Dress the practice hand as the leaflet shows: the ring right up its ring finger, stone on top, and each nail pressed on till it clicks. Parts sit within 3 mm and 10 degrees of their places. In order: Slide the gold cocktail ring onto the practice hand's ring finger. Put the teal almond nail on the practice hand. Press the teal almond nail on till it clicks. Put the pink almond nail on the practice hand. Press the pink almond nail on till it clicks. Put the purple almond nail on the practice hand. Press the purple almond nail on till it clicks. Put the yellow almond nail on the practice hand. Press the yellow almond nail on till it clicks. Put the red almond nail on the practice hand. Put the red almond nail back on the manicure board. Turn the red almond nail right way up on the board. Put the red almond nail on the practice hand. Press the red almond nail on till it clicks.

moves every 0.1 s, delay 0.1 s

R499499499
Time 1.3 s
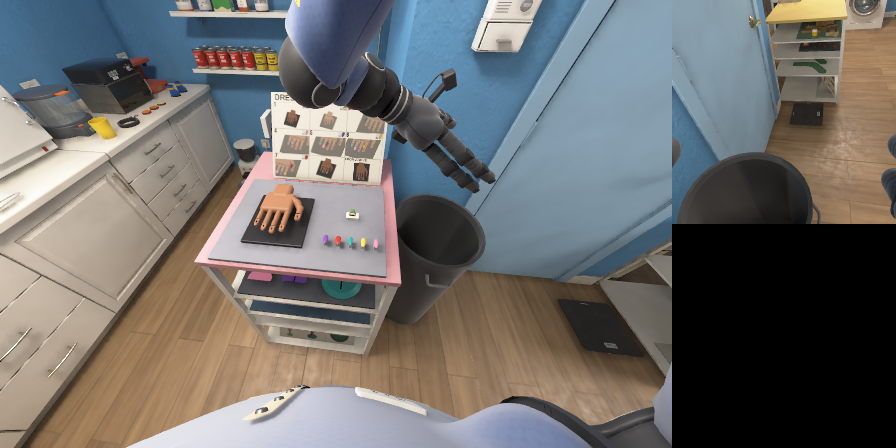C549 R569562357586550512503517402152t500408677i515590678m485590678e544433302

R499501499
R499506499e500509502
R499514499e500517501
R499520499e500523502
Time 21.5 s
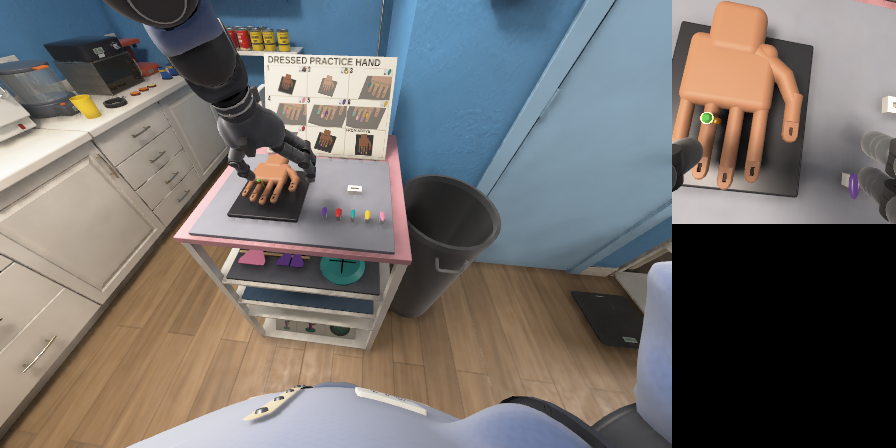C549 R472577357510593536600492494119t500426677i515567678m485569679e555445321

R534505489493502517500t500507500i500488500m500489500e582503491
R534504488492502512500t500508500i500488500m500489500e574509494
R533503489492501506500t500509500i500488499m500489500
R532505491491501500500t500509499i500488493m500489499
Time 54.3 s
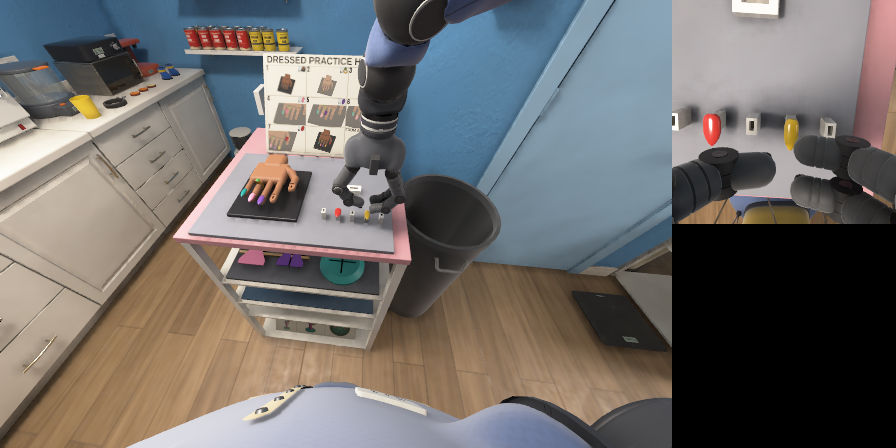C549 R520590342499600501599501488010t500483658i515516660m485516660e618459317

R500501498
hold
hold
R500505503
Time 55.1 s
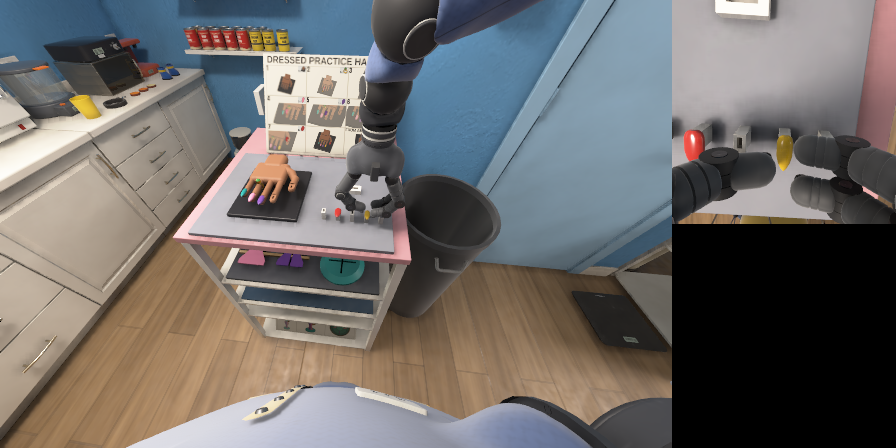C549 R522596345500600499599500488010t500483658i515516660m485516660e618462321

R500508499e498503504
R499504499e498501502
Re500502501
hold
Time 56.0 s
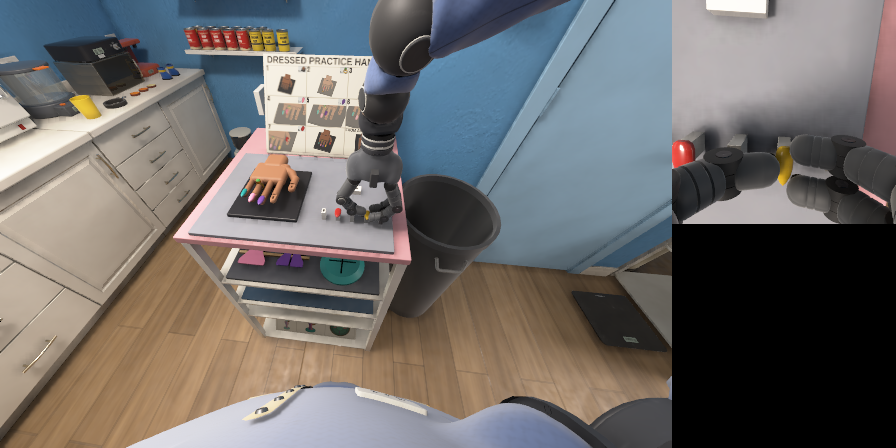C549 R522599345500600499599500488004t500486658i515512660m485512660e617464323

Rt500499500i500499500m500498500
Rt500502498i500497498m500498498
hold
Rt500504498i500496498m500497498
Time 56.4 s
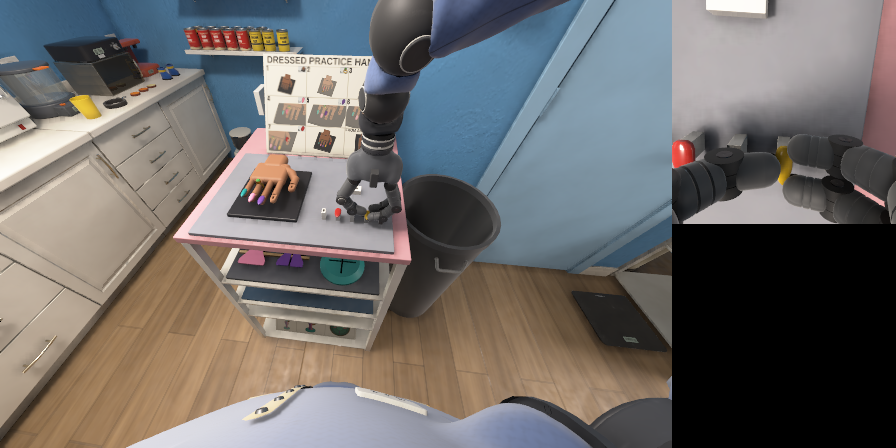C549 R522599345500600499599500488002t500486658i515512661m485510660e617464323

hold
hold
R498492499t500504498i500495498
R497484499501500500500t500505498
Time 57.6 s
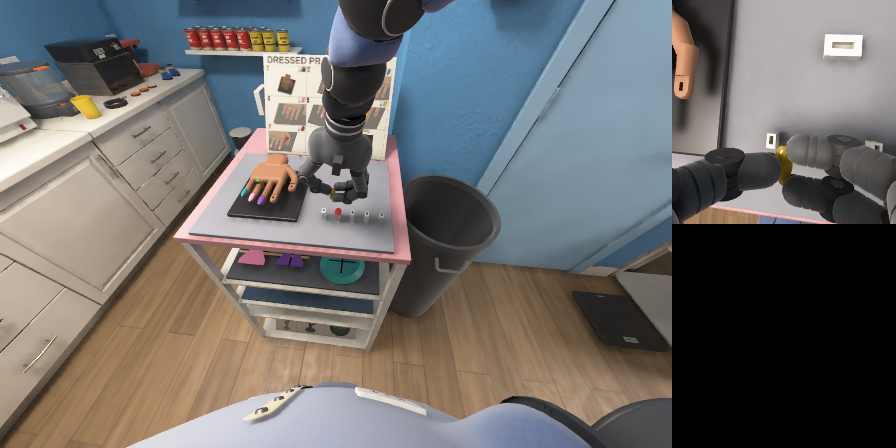C549 R498584347488596527598515490001t500486658i515511660m485510660e607453318

R443500504491500494500e437499522
R445499504488500493500e436503521
R452504503489500493500e442507519
R460508502491500495500e450510517
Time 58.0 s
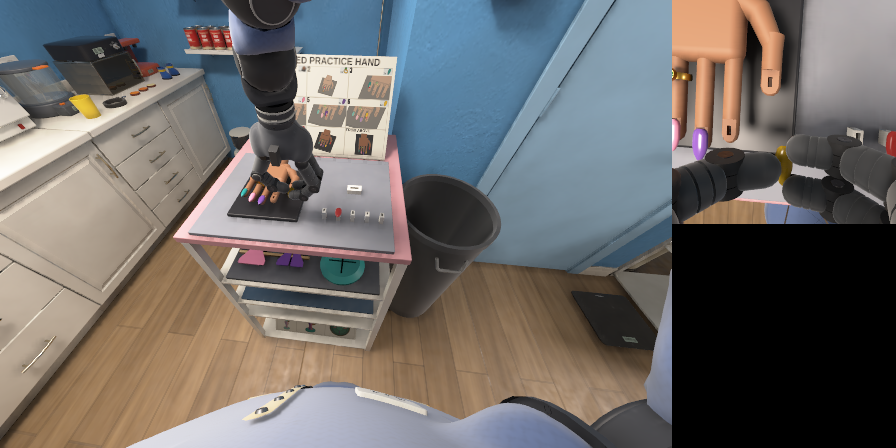C549 R475584349497599514599505488001t500486658i515511660m485510660e580451326

R472509501494500497500
R483508501
R492504500500500500500
hold
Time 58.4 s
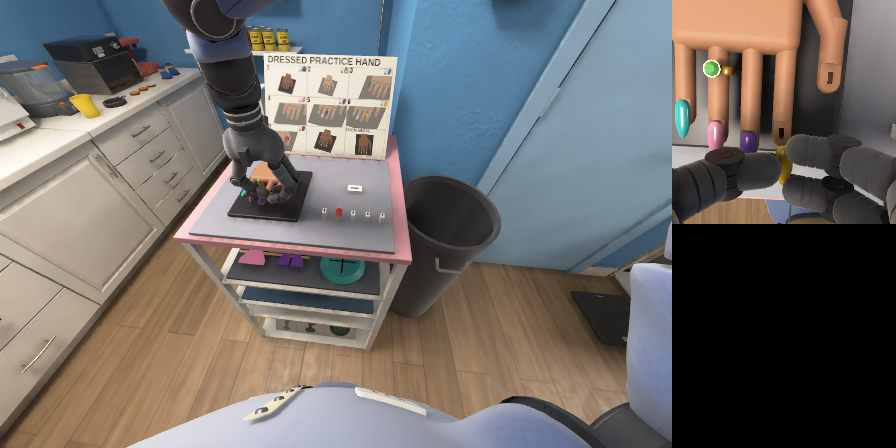C549 R465588349501600506599499488001t500486658i515511660m485510660e563455331

R499499498
hold
R499500500
R499502505
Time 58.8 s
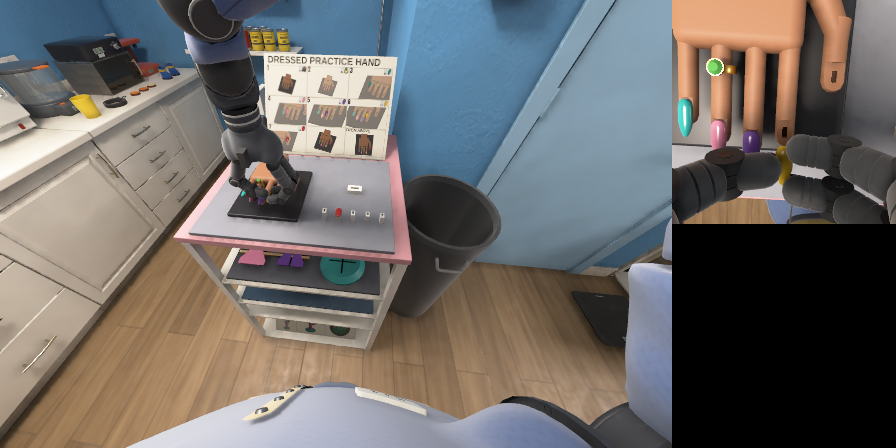C549 R464588349501600506599500488001t500486658i515511660m485510660e562455331

R500504510501500500500
R500506508
R499506503
R499506500
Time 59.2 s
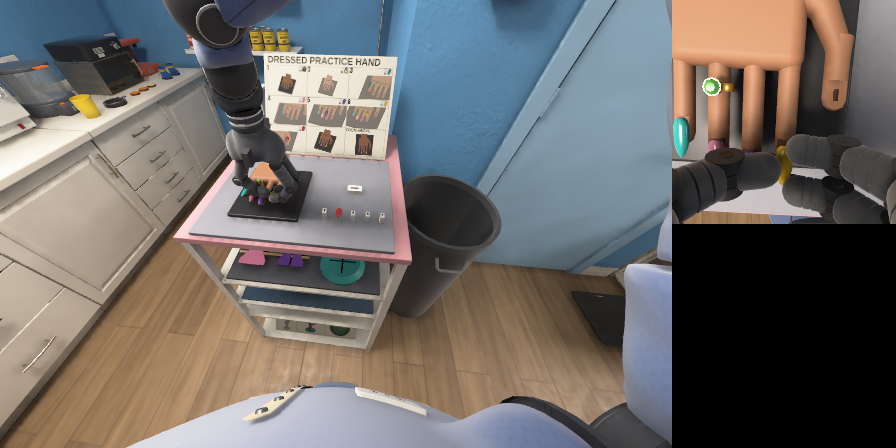C549 R465590352501600507599500488001t500486658i515511660m485510660e562456333

R499505499
hold
hold
R499499499
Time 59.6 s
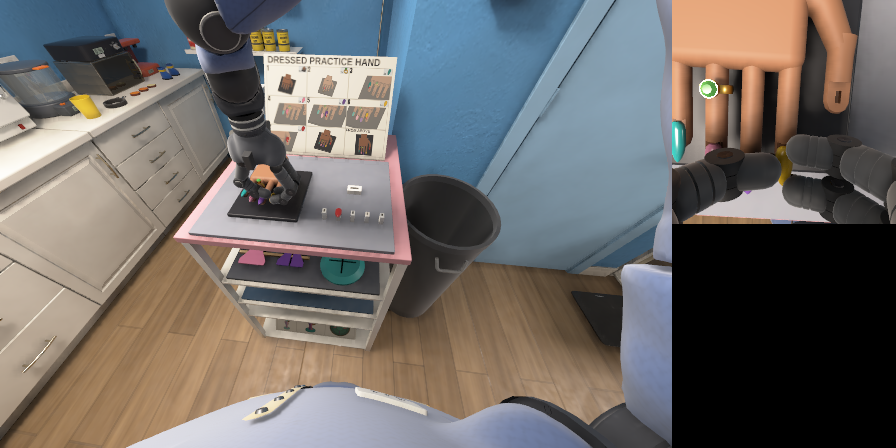C549 R464592353501600507599500488001t500486658i515511660m485510660e562457334

hold
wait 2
R499499499
hold
hold
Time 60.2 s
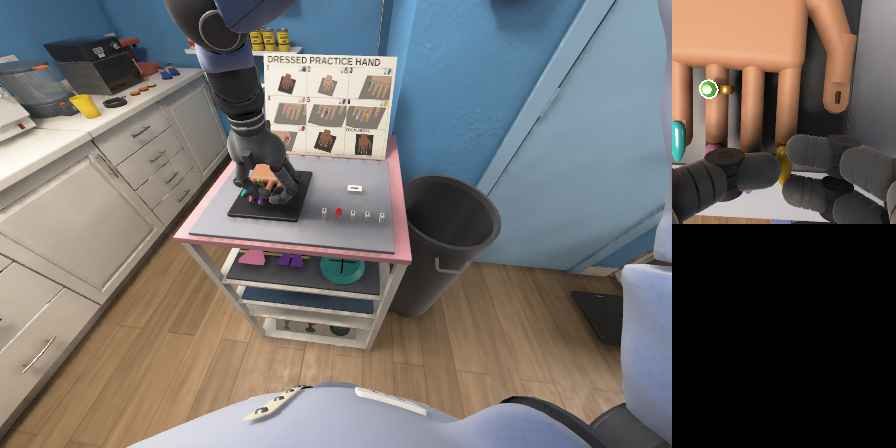C549 R465591353501600507599500488001t500486658i515511660m485510660e562457333

hold
Rt500502499i500498499m500499499
Rt500501500i500499500m500499500
Rt500499500i500501500m500501500
Rt500497500i500503500m500503500
Rt500496500i500504500m500504500
hold
Rt500497500
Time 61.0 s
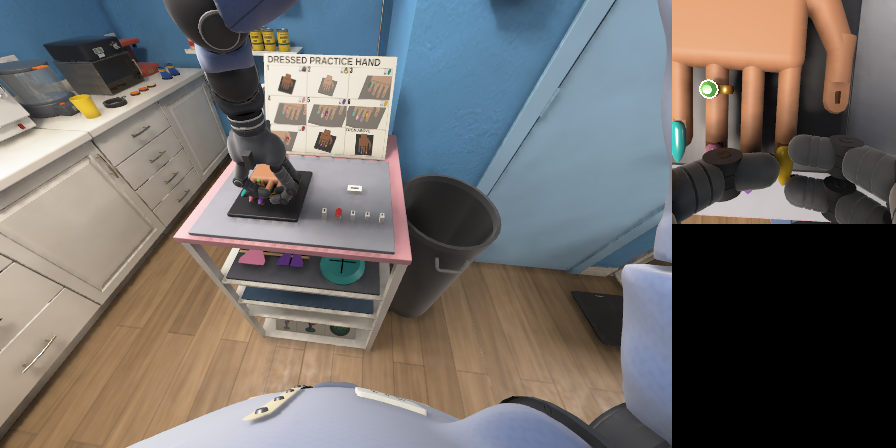C549 R465591353501600507599500488005t500485658i515513660m485512660e562457333

hold
R499499499t500498501
R500496499500500499500t500498501
R502494499500500498500
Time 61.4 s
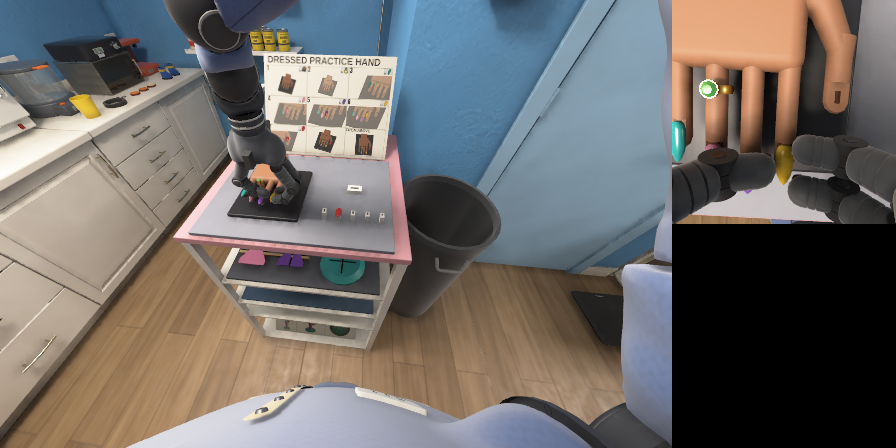C549 R465591353501600507599500488009t500482657i515515660m485514660e562457333

R506496501499500494500t500501500i500501500m500502500
R508500502499500492500
R503505501
R500507500
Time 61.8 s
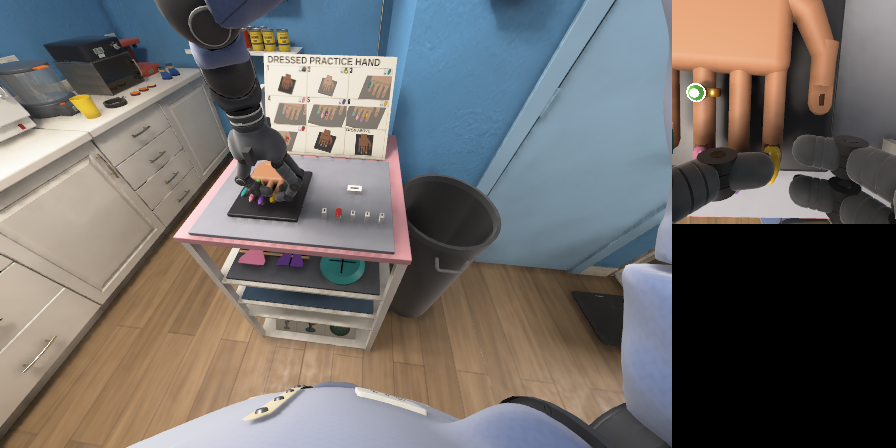C549 R467590353508600506599493488010t500482658i515515660m485515660e558455332

R499508499t500500502
R499509499t500499503
Rt500498505
R501507499t500496506
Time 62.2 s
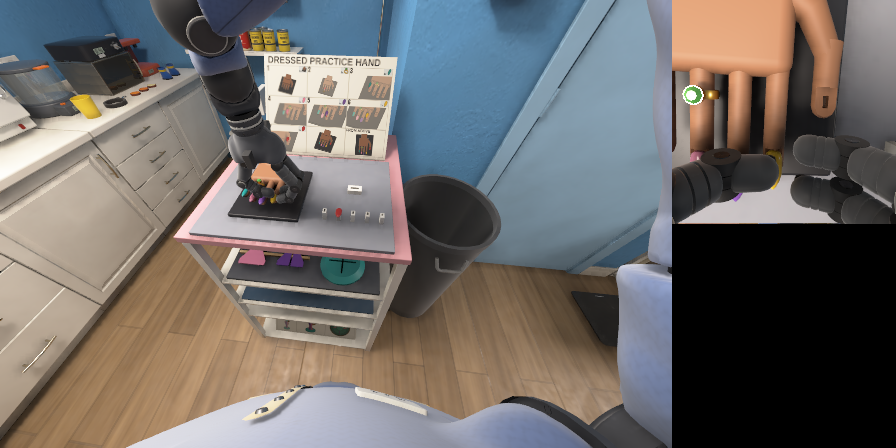C549 R467592354509599506599492488008t500485655i515515660m485516660e557456333

hold
Rt500495507
Rt500494508
Rt500493509
R502505498t500491509i500502500m500502500
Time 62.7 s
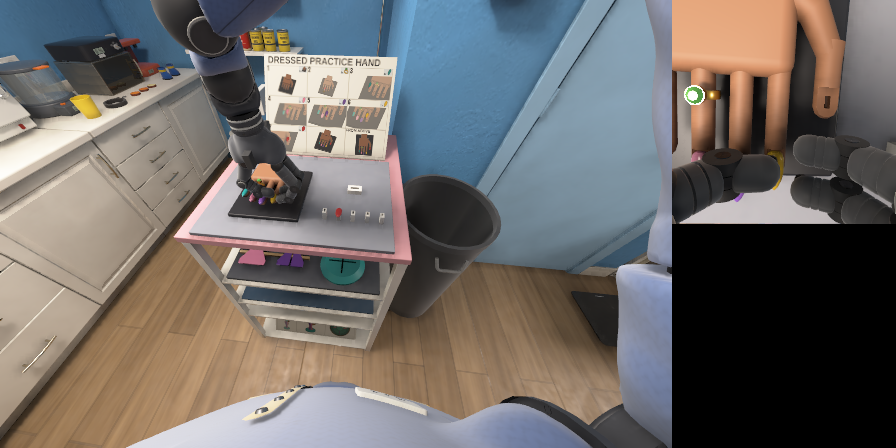C548 R467592354508599506599493488007t500486655i515515660m485516660e557456333

R503498498t500490510
R507490497500500500500t500489509
R514483495505500505500t500490507
R520479493510500509500e547487484
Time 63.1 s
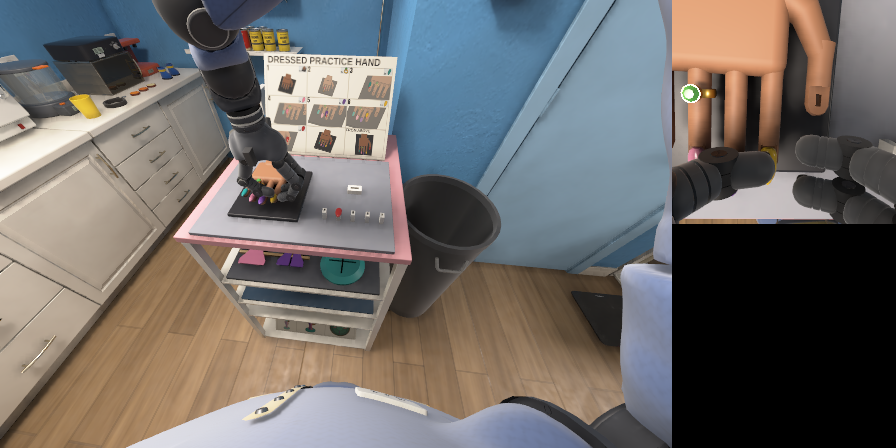C549 R468590353508599506599493488015t500480662i515517660m485517660e559455331

R527483490513500510500t500503497e554488482
R531491489512500510500t500506495e557495486
R537497489508500508500t500506495e559501489
R541500490502499504500e556506491
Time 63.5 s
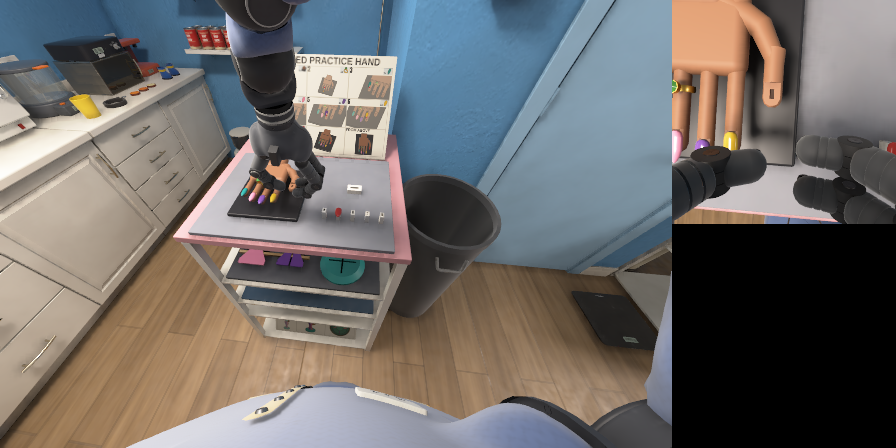C549 R477583351496598521599507488019t500476663i515517660m485518660e581450324

R538502491493499499500t500502498e542509495
R532505493486500494500e525510501
R526511494484500492500e511512508
R522515495485500493500
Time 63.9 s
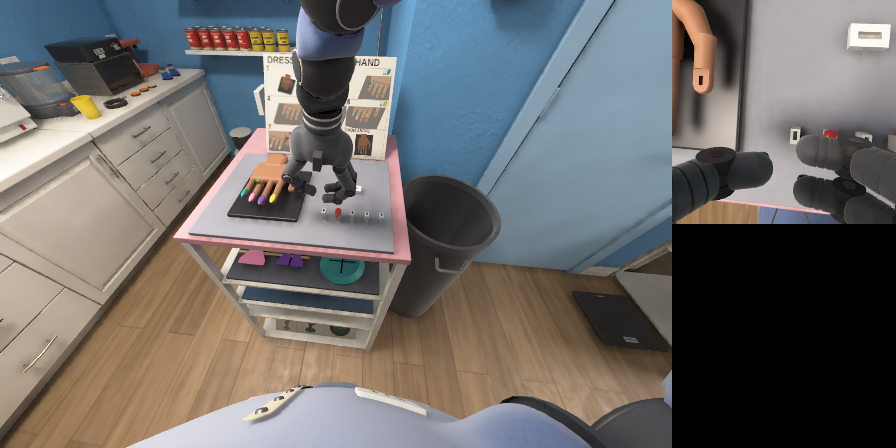C549 R494584347491598519599511489014t500481659i515517660m485518660e599453322

R516514496490500495500
R510511497495500497500
R504506497
hold
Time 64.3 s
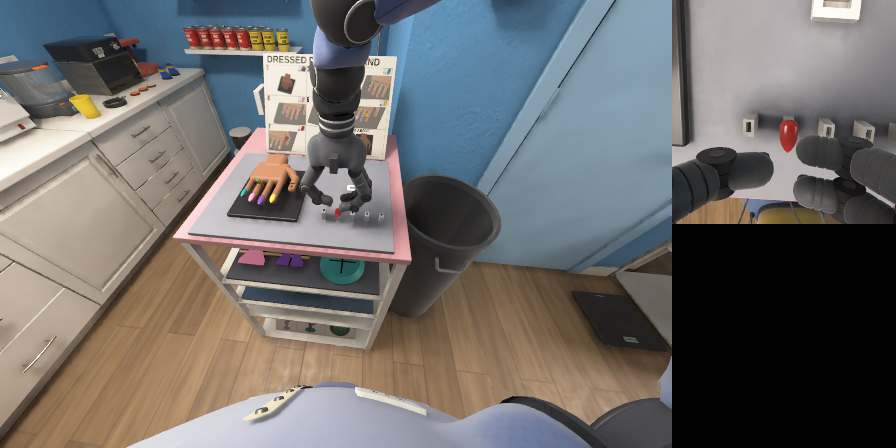C549 R503591344500600501599501488014t500481658i515517660m485518660e602458325

hold
R499500501
R499505504
R500510506
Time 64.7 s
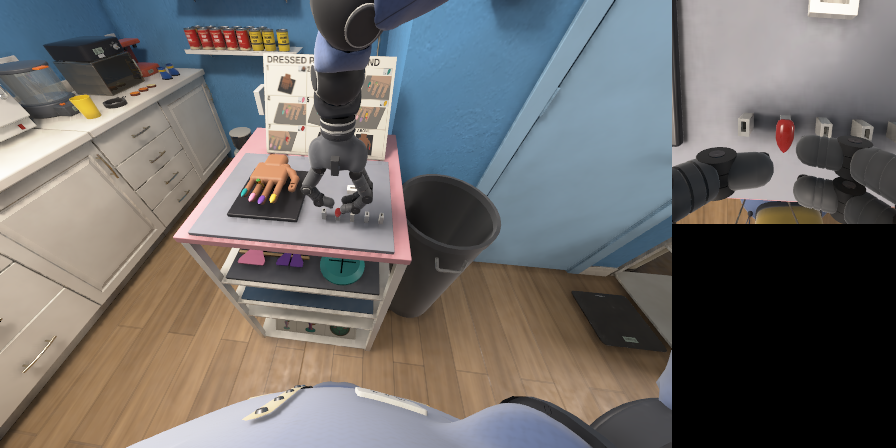C549 R504592345500600500599500488014t500481658i515517660m485518660e601458326

R500512506
R500511505500500500500
R499510502e499506506
R499508500e499504504
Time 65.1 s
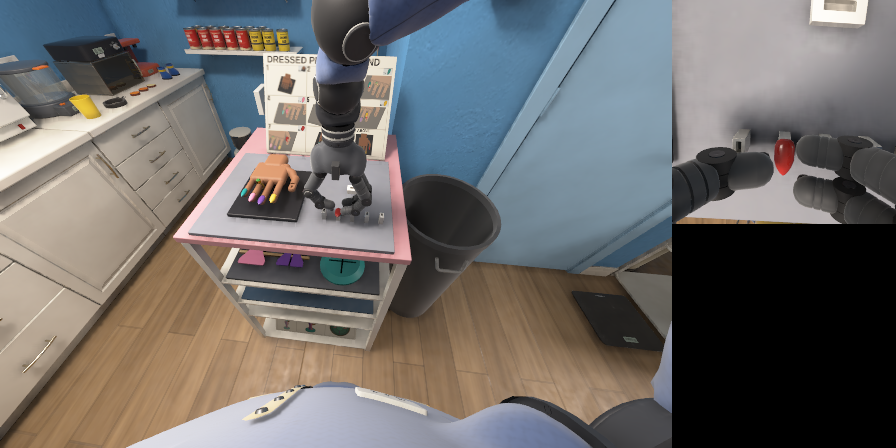C549 R504597347500600500599500488014t500481658i515517660m485518660e601461329

R499504499
hold
hold
Rt500504500i500495500m500496500
Rm500495500
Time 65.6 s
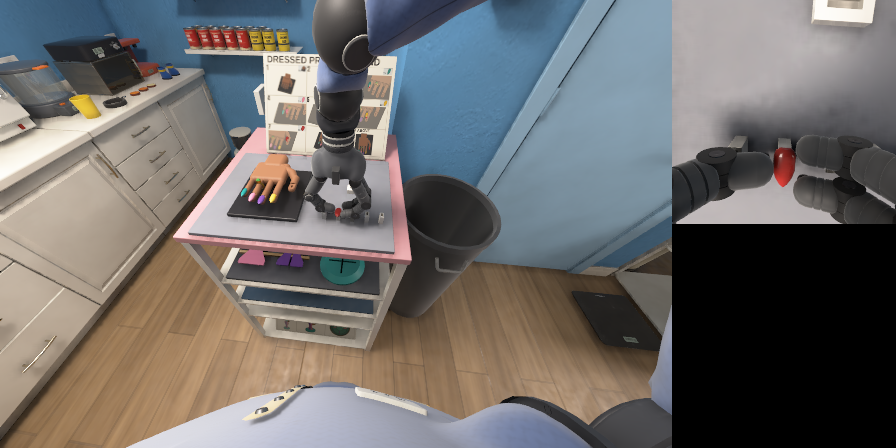C549 R504599348500600500599500488014t500481658i515517660m485518660e600462330

Rt500504500i500495500m500495500
Rt500504500i500495500m500495500
Rt500499500i500495500m500495500
Rt500501499i500498499m500498499
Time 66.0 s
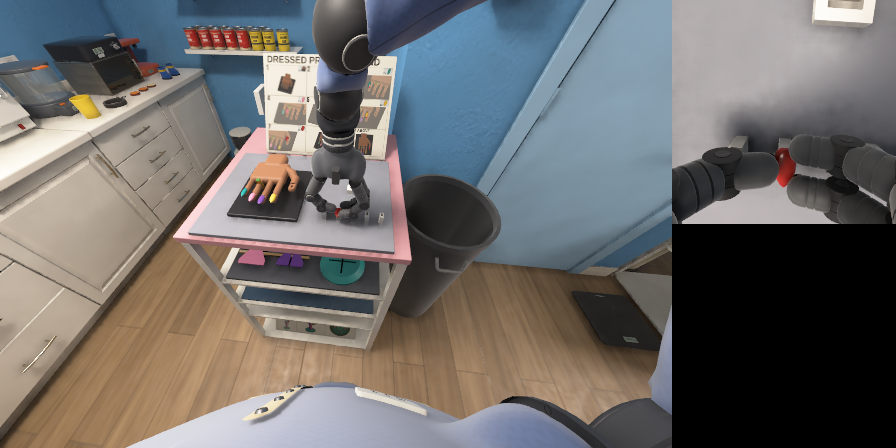C549 R504599348500600500599500488006t500485659i515513660m485513660e600462330

Rt500506496i500494496m500495497
Rt500512492i500491493m500492494
Rt500512492i500490493
Rt500510494i500490494m500492495
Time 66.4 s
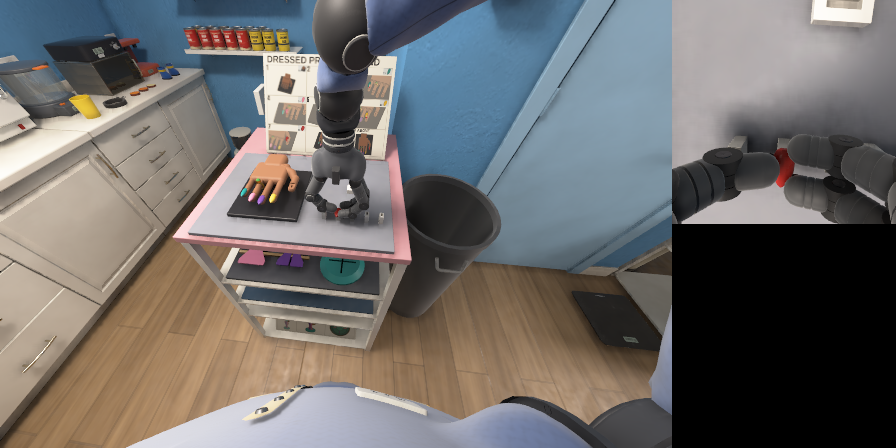C549 R504599348500600500599500488003t500486658i515512660m485511660e600462330

Rt500508497i500491496m500493497
Rt500505498i500493497m500495498
Rt500503499i500495498m500497499
R499498499
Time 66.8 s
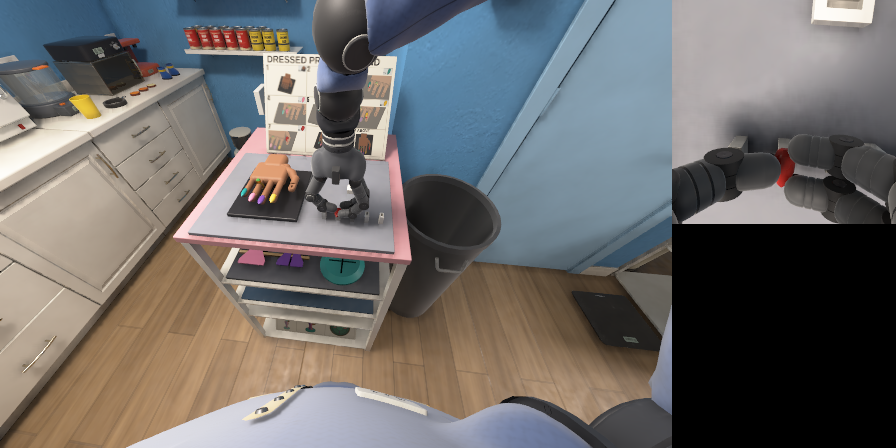C549 R504599348500600500599500488003t500486658i515512661m485511660e600462330

R498492499
R497484500501500500500
R494475500505500502500
R491470500509500505500
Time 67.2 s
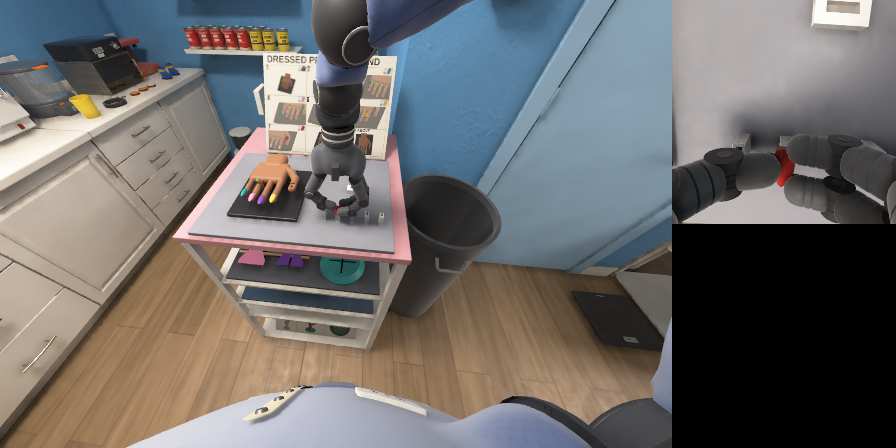C549 R504596348500600501599500488003t500486658i515511661m485511661e600460328

R489472502513500507500e513486480
R485479504516500508500
R476488506515500507500
R468495510511500505500
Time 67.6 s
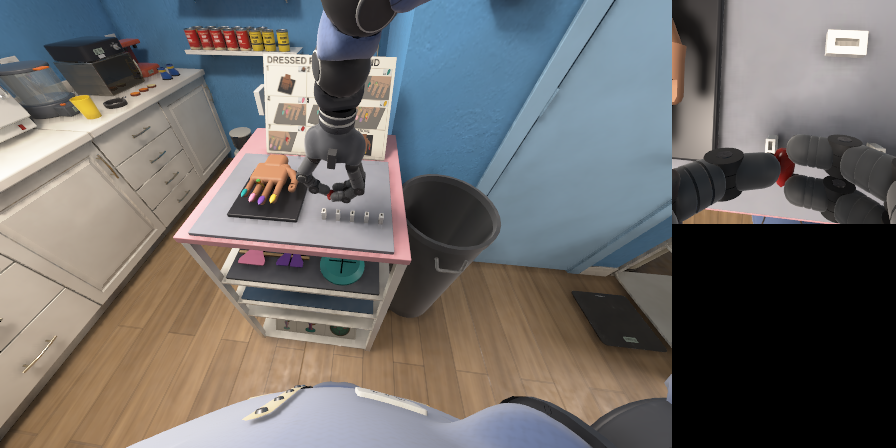C549 R500586349492598516599509489003t500486658i515511661m485511661e604454321

R463498513501500500500e466499513
R462499515491500494500e453500517
R464503514486500491500e447505520
R468507512487500491500
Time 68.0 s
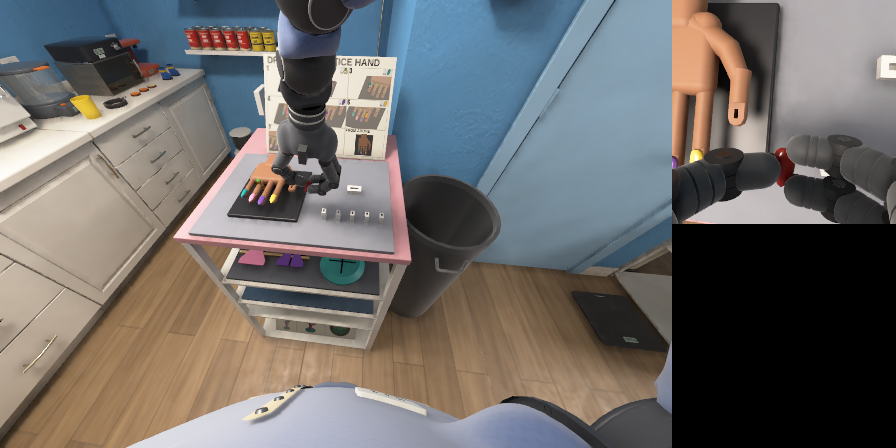C549 R484584355491597521599511489003t500486658i515511661m485511661e589453325

R476508509491500494500
R484508505496500497500
R493504502
hold
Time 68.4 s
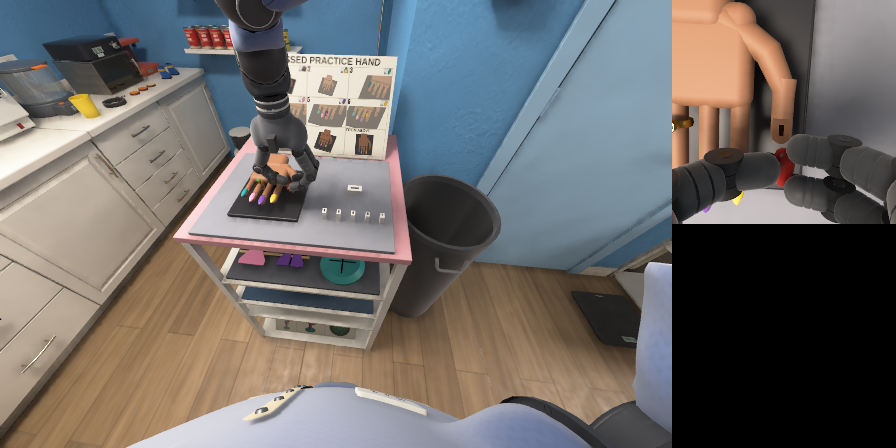C549 R475587359501600507599500488003t500486658i515511661m485511661e573456332

R499499499
hold
R499500500500499500500t500502499i500497498m500497498
R500502506500497500500
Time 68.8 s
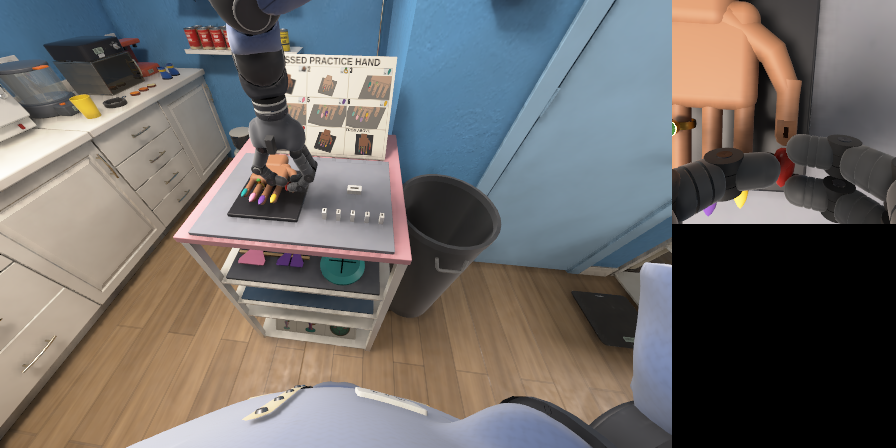C549 R474588360501600507599500488003t500486658i515511661m485511661e572456332

R500504511500495499500
R500505509500496499500
R499506503501498500500
R499506500501499500500
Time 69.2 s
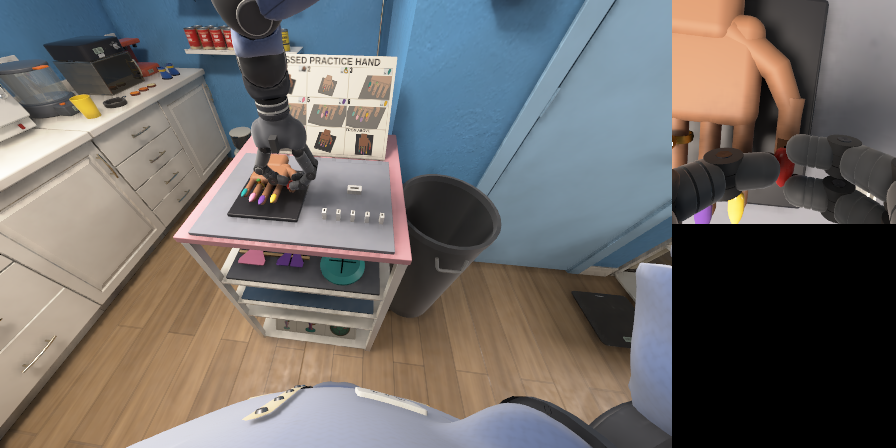C549 R474590363501600506600499494003t500486658i515511660m485511660e571457333

R500505499
hold
hold
R500500499
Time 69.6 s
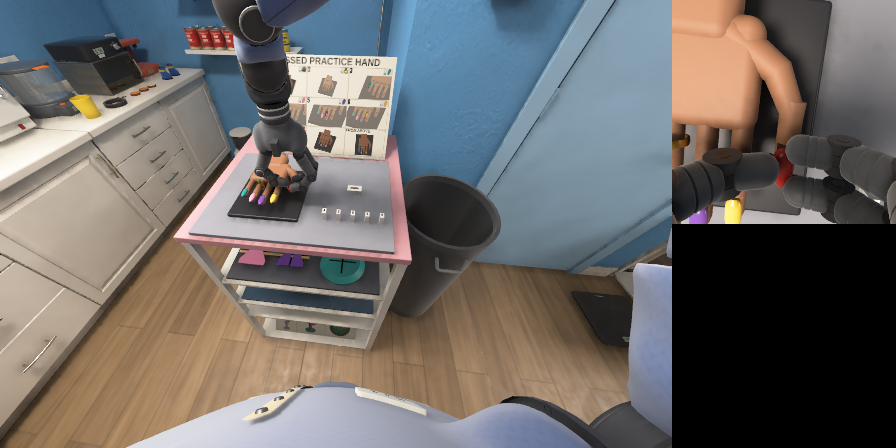C549 R474591364501600507600500495003t500485658i515510660m485511660e571458334

R500498499
R500499499
R500500499
R500501499
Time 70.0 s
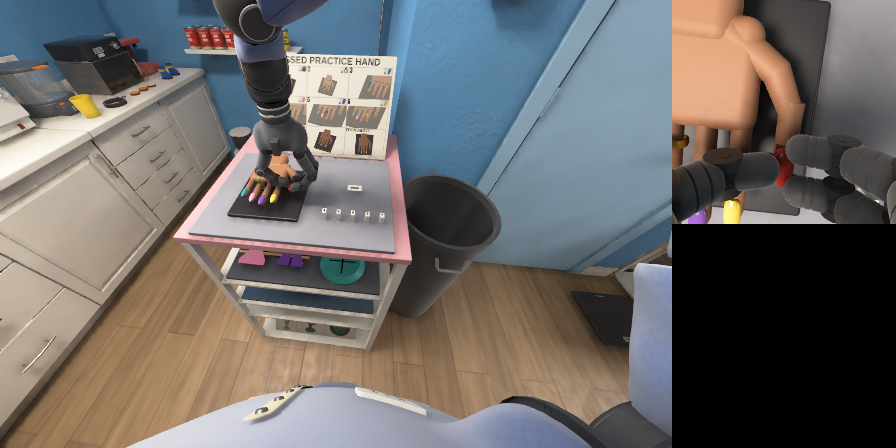C549 R475591364501600507600499495003t500485658i515511660m485511660e571458334

R499502499
R499502499
hold
hold
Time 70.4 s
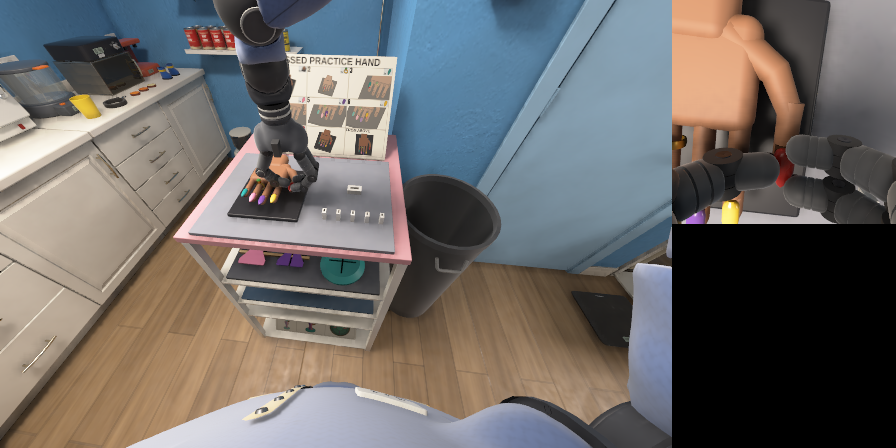C549 R475591364501600507600499495003t500485658i515511659m485511660e571458334

R499499499
hold
hold
hold
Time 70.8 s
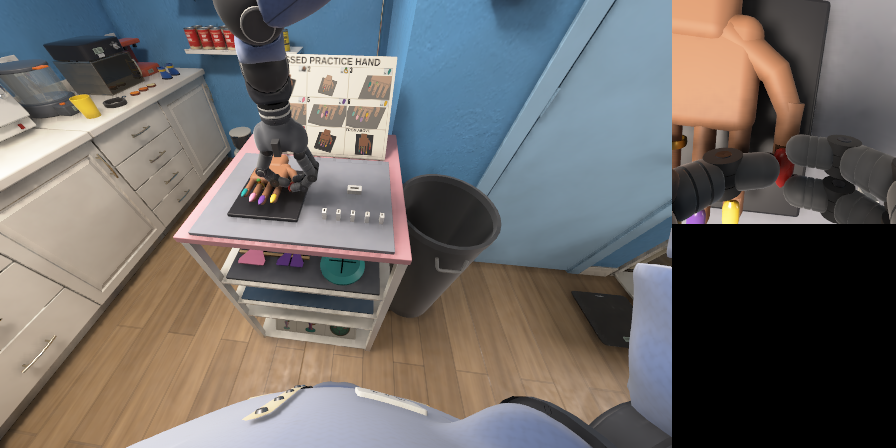C549 R475591364501600507600499495003t500485658i515511660m485511660e571458334

R499499499
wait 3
Rt500502499i500499499m500499499
Rt500501500i500499500m500499500
Rt500499500i500501500m500501500
Rt500497500i500503500m500503500
Rt500496500i500504500m500504500
Rt500495500i500505500m500505500
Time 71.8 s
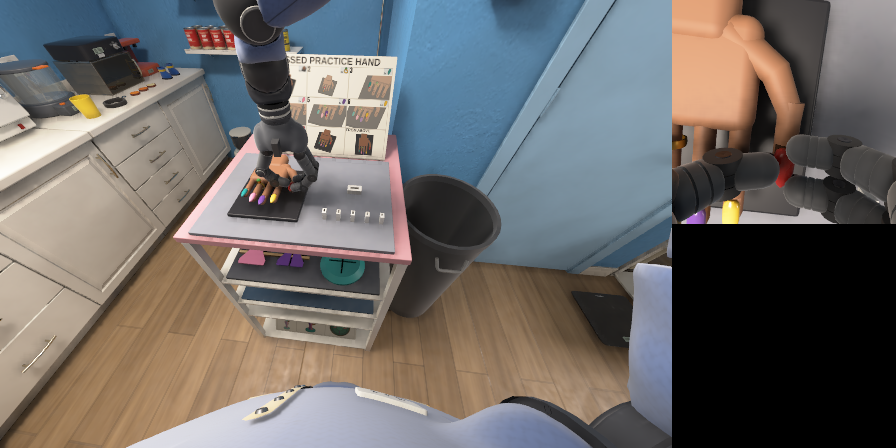C549 R475591364501600507600499495003t500485658i515511660m485511660e571458334

Rt500498500i500504500m500504500
Ri500503500
R499498499
R500496499500501499500
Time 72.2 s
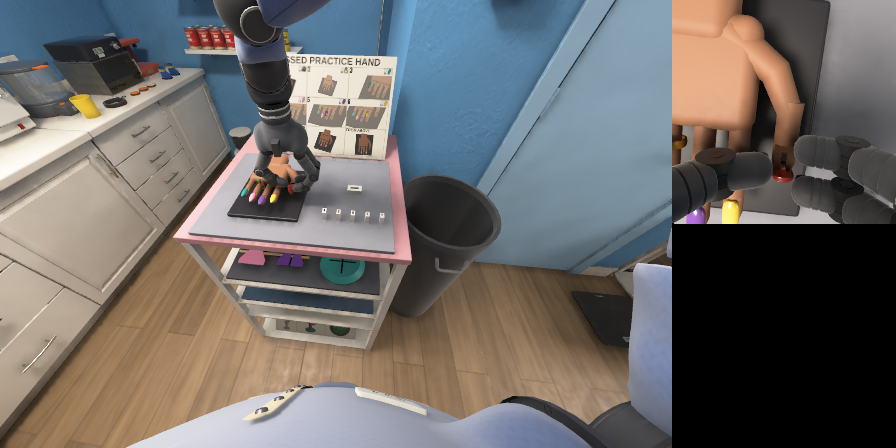C549 R475591364501600507600499495013t500481658i515516660m485517660e571458334

R502494500500502498500
R505496500499504495500
R507500500499506493500
R503504500500505495500
